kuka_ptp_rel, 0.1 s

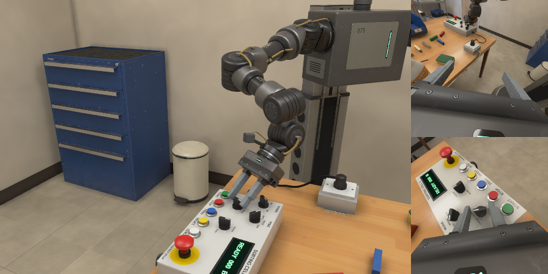R joints 64 66 -75 81 -76 -56 -4, 504 -703 841, 19 -71 -68, -97 -26 0, 40. L joints 77 29 -76 85 -48 36 -132, 545 8 998, -23 -89 -40, -96 28 -8, 110. Torso joints 693. Camera 1193 -1025 1310, -88 30 -37, 33 95 -1

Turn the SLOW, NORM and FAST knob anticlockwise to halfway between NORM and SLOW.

R: PTP_REL {A1 0.89, A2 0.35, A3 0.58, A4 0.63, A5 -2.05, A6 0.12, A7 0.75}
